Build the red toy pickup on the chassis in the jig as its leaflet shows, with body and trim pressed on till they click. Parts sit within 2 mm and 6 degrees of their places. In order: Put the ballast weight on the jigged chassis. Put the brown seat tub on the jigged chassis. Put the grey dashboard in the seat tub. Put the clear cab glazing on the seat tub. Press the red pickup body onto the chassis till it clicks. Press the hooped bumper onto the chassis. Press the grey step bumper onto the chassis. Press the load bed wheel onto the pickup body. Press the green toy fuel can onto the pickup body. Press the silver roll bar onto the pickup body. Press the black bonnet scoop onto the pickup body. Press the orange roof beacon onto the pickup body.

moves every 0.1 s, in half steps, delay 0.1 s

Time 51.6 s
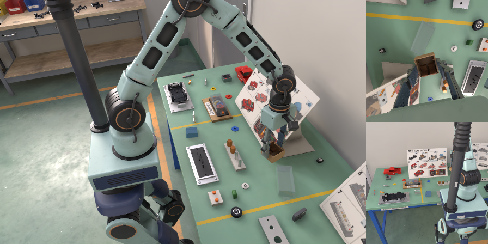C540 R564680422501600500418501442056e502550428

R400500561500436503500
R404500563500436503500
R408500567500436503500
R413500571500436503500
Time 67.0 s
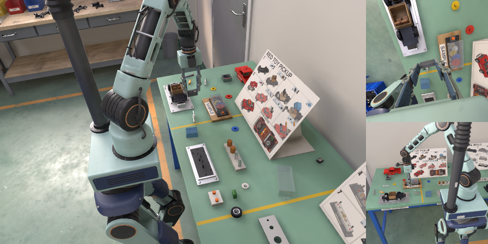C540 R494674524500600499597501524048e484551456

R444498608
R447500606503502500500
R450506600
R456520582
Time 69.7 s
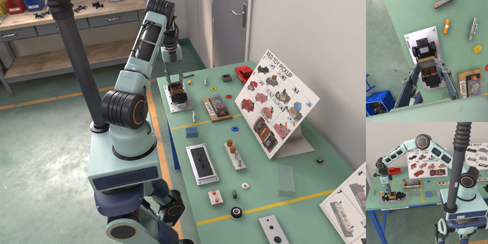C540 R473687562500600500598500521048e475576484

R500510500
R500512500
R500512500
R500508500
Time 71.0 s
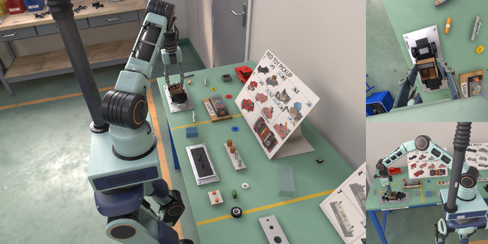C540 R473690562500600500598500521060e475577485

hold
R500492500
R502480496
R505464481
R510458458500502500500
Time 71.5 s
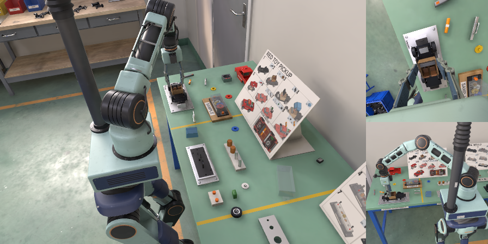C540 R473688562500600499598500521060e475576484

R519466428
R524480403500504500504
R527492390500506500500
R527498388498508501509
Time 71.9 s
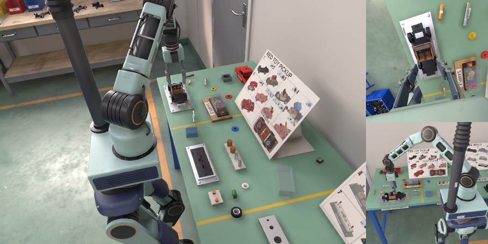C540 R478681544501600501598499519062e478559469

R527500388498508501500
R527500388498508501504
R526498386498508501500
R526500386498508501500
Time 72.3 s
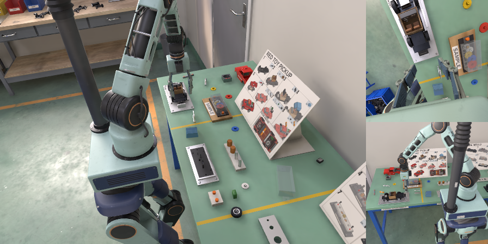C540 R484681519500600501599500513073e479547454

R525502389497508500500
R525504389496508501500
R527516390
R523528399498504501500
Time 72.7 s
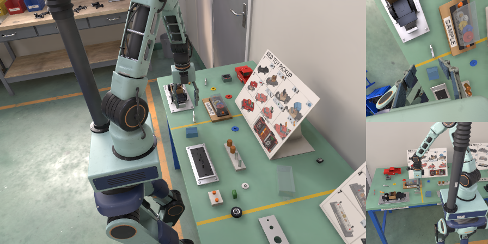C540 R491681494500600501600500507073e478541441

R516544425
R510550456
R505542481
R501528494
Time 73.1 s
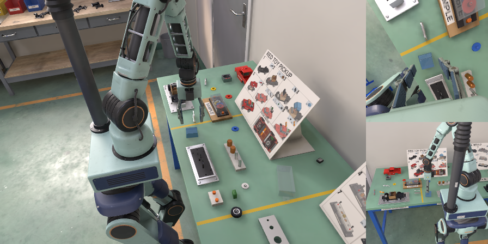C540 R494690481499600501600501506073e482542441

R499514498
hold
hold
hold
hold
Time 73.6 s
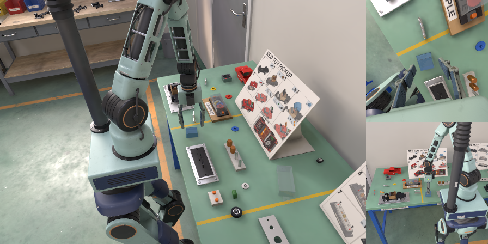C540 R494694480500600500600500506073e484544444

R498510501
R496520501
R493532501
R493540501
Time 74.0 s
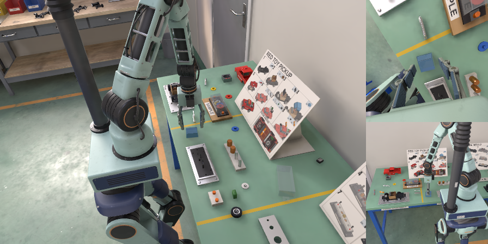C540 R494697480500600500600500506073e484546446

R496534501
R500522500
R500510500
hold
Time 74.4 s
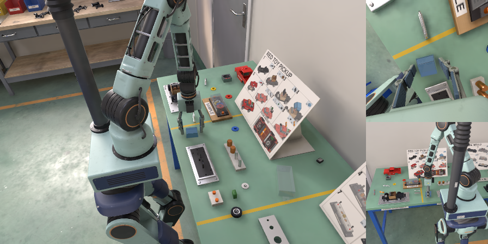C540 R493703480500600500600500506073e486550452

R500500500
R502500499500502500460
R500500500500502500460
R500500500500500500460
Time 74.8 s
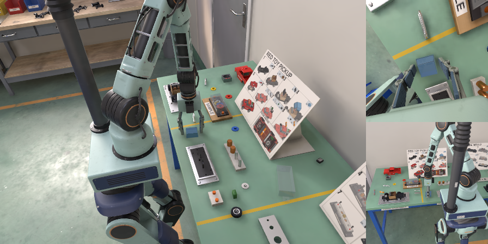C540 R493703480500600500600500505069e486550453

R500500500500500500460
R500500500500500500460
R500500500500500500490
R500500500500500500490
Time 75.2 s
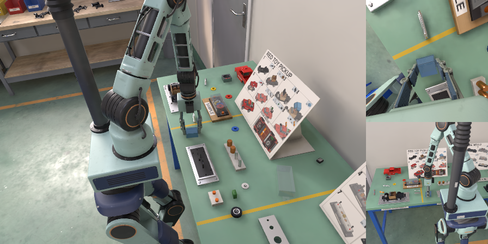C540 R493703480500600500600500505053e486550453

R500500500500500500490
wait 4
R500492500
R500480500
R499462498
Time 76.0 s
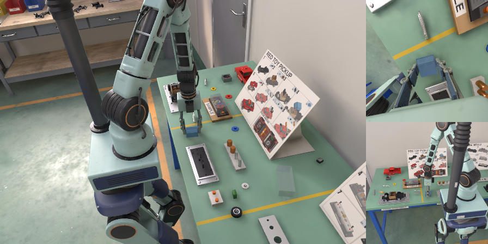C540 R493702480500600500600500505053e486550452

R500444500
R500428500
R500420500
R500424500
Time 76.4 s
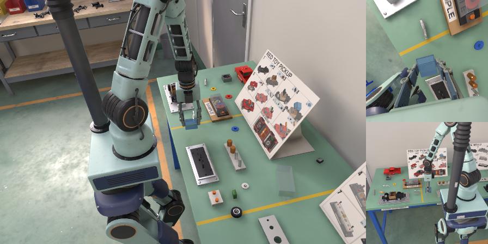C540 R493686480500600500600500505053e479540438

R500438500
R501456502
R501474502
hold
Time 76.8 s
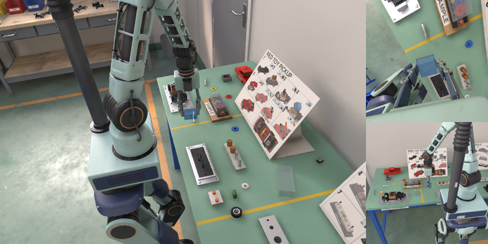C540 R493676480500600500600500505053e473536431

R500498500
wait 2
B500501500
B501504500
B502509500
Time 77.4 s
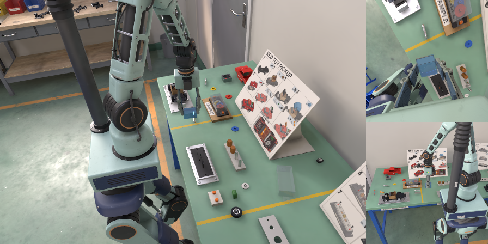C540 R493675480500600500600500505053e473536431

B503514500
B503518500
B504522500
B505526500
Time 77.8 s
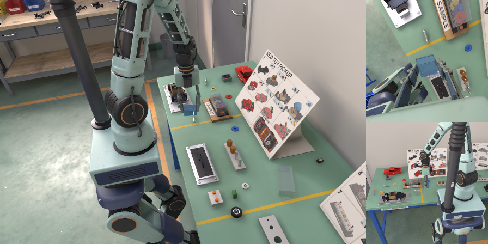C540 R493675486500600500600500505053e473536436

B506529500
B507531500
B507533500
B507535500
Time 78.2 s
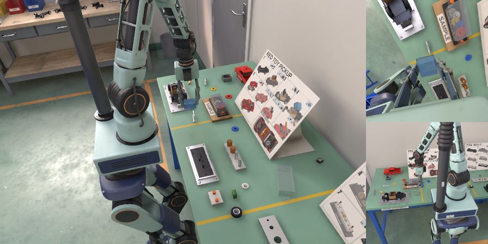C540 R493675499500600500600500505053e473536449

B507536500
B507537500
B507537500
B507536500
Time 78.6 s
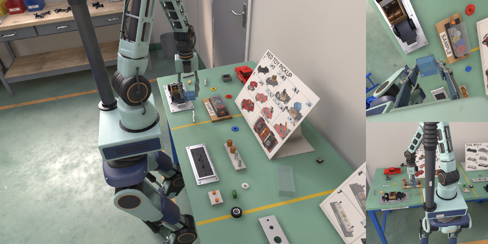C540 R493675515500600500600500505053e472536465

B507534500
B507532500
B506530500
B506528500
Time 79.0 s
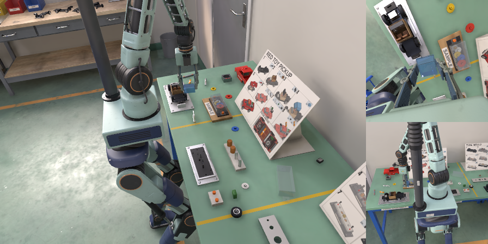C540 R493675531500600500600500505053e472536481

B505525500
B504520500
B503516500
B502512500
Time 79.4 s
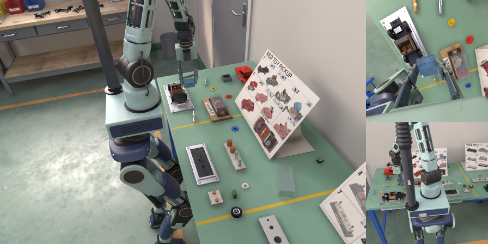C540 R493676542500600500600500505053e472536492

B501508500
hold
hold
hold
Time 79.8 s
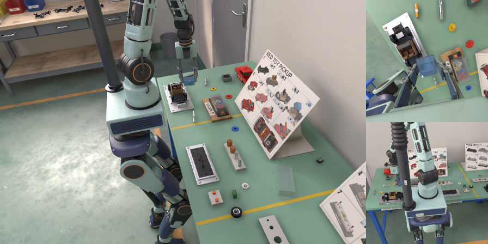C540 R493676546500600500600500505053e472536496

R493500504
R485500510
R471500518500494500500
R457500527500488500500
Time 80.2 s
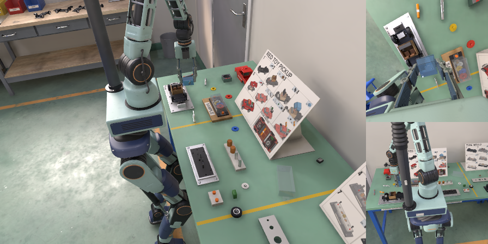C540 R491675546500600500600500505053e472536496

R444504536500482500500
R436510539500478500500
R448524532500484500500
R468536521501494502500
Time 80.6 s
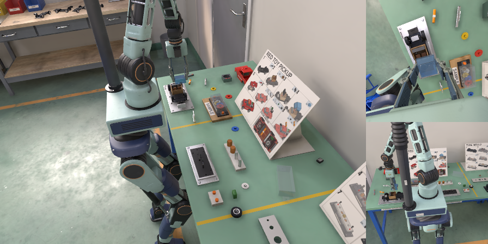C540 R479676553500600499598500518053e470537501

R486532511
R497520503
R499510498
hold
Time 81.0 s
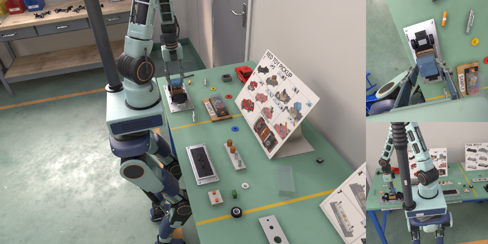C540 R475683556500600500598500520053e473540508

hold
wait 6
R501502502500498500500
R503506503501498502500
R501508504503500503500
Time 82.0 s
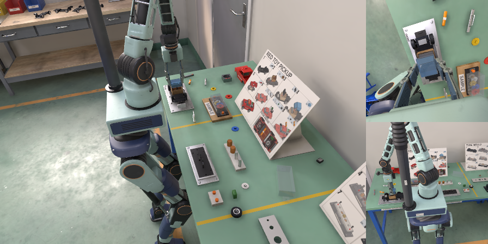C540 R475683556500600500598500521053e473540508

R502506506504500505500
R502504506
R502506506503500503500
R499506506503500503500
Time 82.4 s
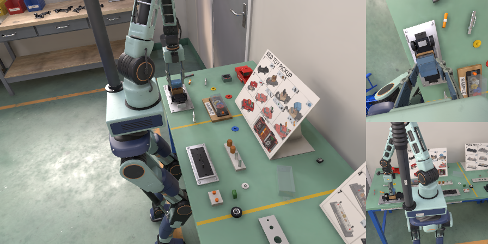C540 R475685557497600502598503521053e475541508

R500508503503500503500
R501508502
R500510500
R500508500
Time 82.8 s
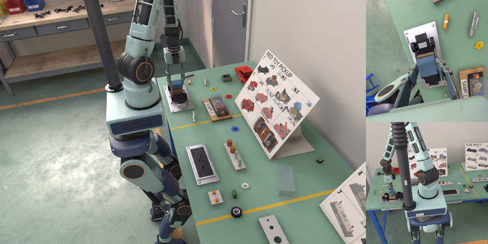C540 R475686558495600503598504521053e477542509

R497504500
R497502500
R498504501
R502504499
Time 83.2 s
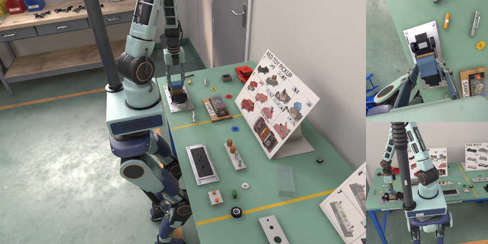C540 R475688558495600503598504521053e478542510

R503502497
R502502496499500498500
R502502499496500495500
R498502501495500494500
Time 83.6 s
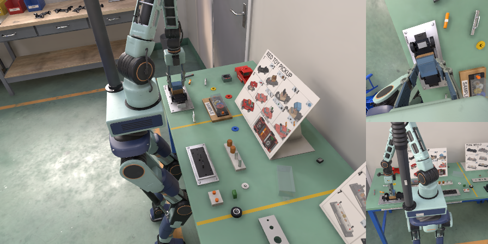C540 R476688558495600503598504521053e478543511

R497502503495500494500
R498504501498500494500
R498506501
hold
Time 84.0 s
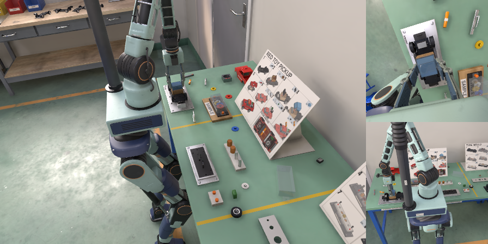C540 R475689558500600500598500521053e475543514

hold
R500502500500500500513
R500500500
hold
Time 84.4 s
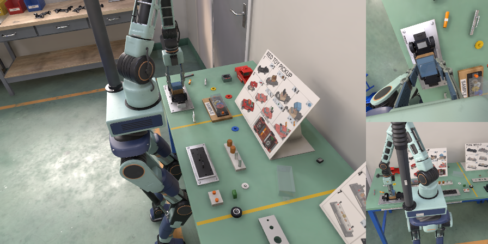C540 R475689558500600500598500521058e474543514

hold
hold
hold
hold
R500488500
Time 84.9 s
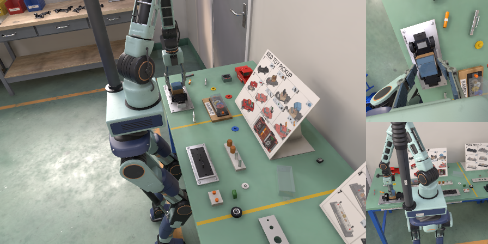C540 R475689558500600500598500521066e474543514

R503476500
R515458503
R533448512
R567456522
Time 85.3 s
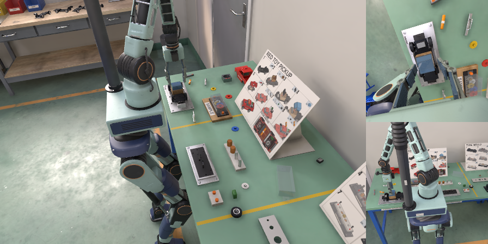C540 R477682559501600500598499521066e473541510

R598474528498500501505
R615490533
R615498533500500500512
R616500534
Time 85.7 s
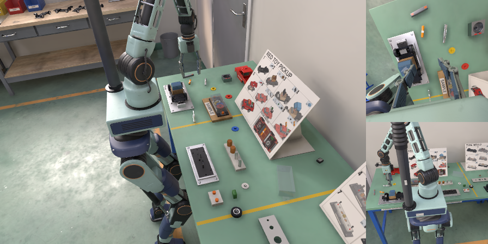C540 R499677566499600500598501521073e481542507

R616502534500500497512
R616502534
R614500536502500499508
R616500534
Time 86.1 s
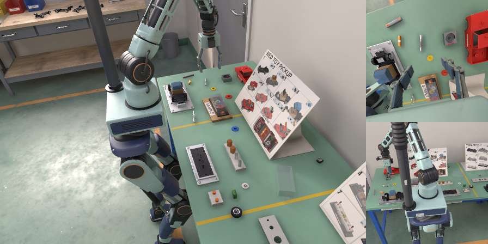C540 R527677575499600500598501521094e497554512

R616502534500500497500
R616502534
R613500537
R616500537
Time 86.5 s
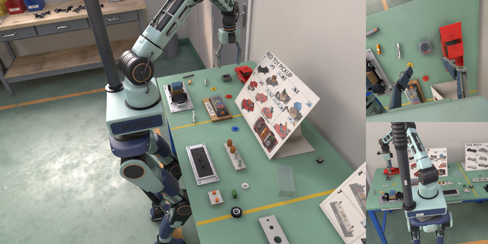C540 R550677582499600499598501521094e506565516

R610506537
R589520530
R565532522
R534534513
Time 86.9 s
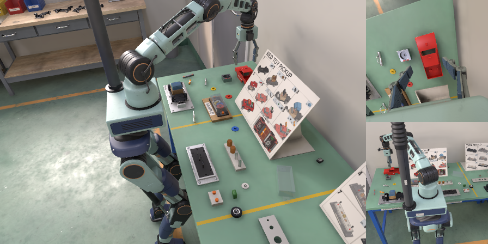C540 R571680588499600500598501521094e516585523

R511526507
R500512503
R498504501
hold
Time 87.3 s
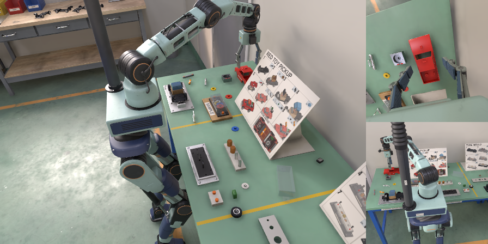C540 R574685590500600500598500521094e517593526

hold
hold
hold
R497508500
R496520498
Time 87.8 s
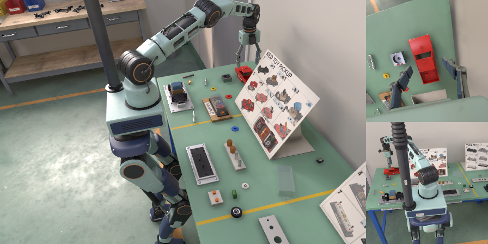C540 R574685590500600500598500521094e517592526

R495538497
R493550495
R495554497
R499550498
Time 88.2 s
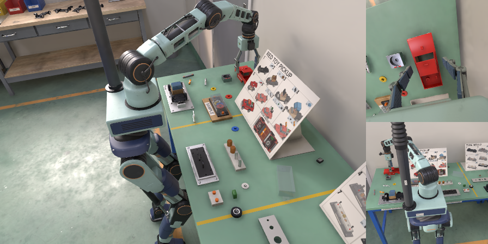C540 R573694589500600500598500521094e518594526

R501536502
R500522500
R500510500
hold
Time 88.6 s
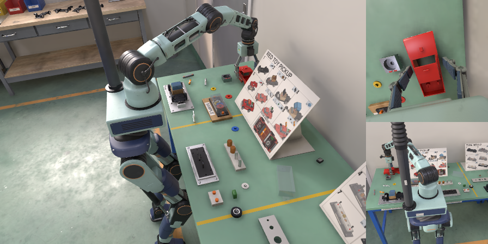C540 R573700589500600500598500521094e519598527

hold
R500500500500500500470
hold
hold
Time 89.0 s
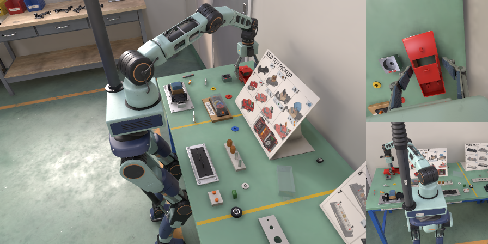C540 R573701589500600500598500521084e519599527

hold
hold
hold
hold
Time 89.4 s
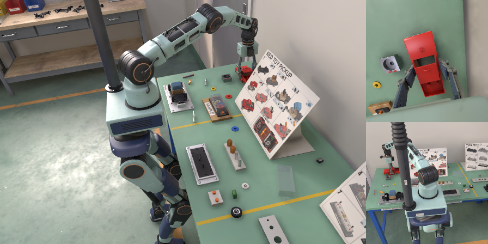C540 R573701589500600500598500521066e519599527

hold
R500488500
R498472501
R497446500
R493424498
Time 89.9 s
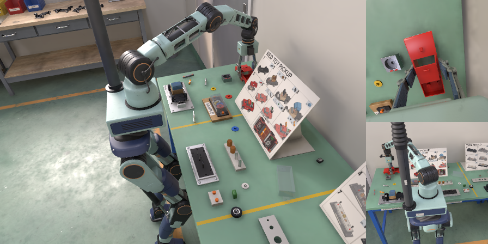C540 R572697589500600500598500521066e518595526

R474408490
R446404482
R419418473
R398442467
